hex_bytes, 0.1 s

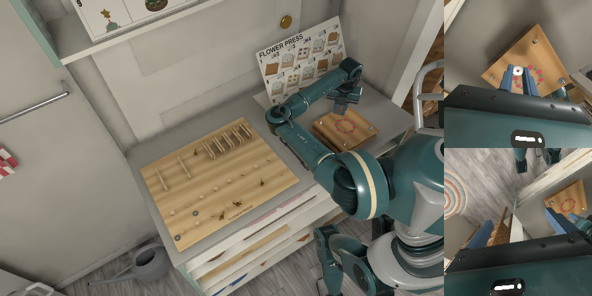R 643 658 696, 0 100 0, -99 0 -16, 110. L 357 889 827, 2 100 2, 91 -1 -40, 20. Base. Camera 980, -10 79 61, 99 12 0

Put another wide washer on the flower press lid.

8008008008008008000008AB8528318097EC7F8DA9800800800
